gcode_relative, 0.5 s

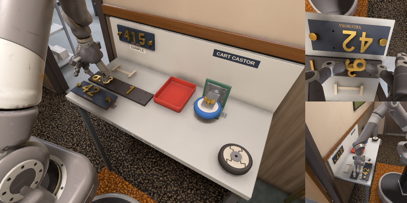R 555 192 67, 0 0 -100, 18 98 0, 46, tips 0 -37 159, 30 108 170, 0 32 161, -30 100 175. Base. Camera 26 -304 597, 64 27 -72, 35 -93 -4

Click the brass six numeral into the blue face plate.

G91 G1 X-29.1 Y-22.8 Z-0.2 A0.1 B0.0 C43.3 S31.0
